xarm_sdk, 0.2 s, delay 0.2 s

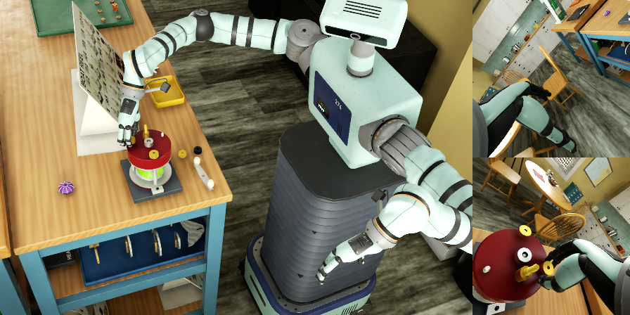R 630 -157 155, -1 -1 -100, 67 74 -1, 25, tips 13 22 104, 20 60 106, 5 59 105. L 355 447 249, 0 0 -100, -100 0 0, 81, tips 13 10 103, 18 -89 104, 3 -90 105. Base. Camera 854 865 1188, -33 -60 -73, -91 40 8
right.set_servo_cartesian([630.3, -156.5, 154.9, -179.1, 0.3, 137.9])
right.set_gripper_position(267)
right.move_thumb(12.7, 21.8, 104.0)
right.move_index(20.4, 60.4, 105.7)
right.move_middle(4.8, 59.1, 105.3)
left.set_servo_cartesian([354.9, 446.8, 249.4, 179.9, 0.0, -90.0])
left.set_gripper_position(850)
left.move_thumb(12.7, 10.3, 103.3)
left.move_index(17.8, -89.0, 104.3)
left.move_middle(3.4, -89.5, 105.3)
base.move(0.0, 0.0, 0.0)

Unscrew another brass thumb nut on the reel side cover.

right.set_servo_cartesian([630.4, -152.6, 154.8, -179.8, -0.1, 83.1])
right.set_gripper_position(277)
right.move_thumb(12.7, 20.9, 104.0)
right.move_index(20.4, 59.5, 105.6)
right.move_middle(4.8, 59.3, 105.2)
left.set_servo_cartesian([355.9, 448.3, 248.5, 179.9, -0.1, -89.9])
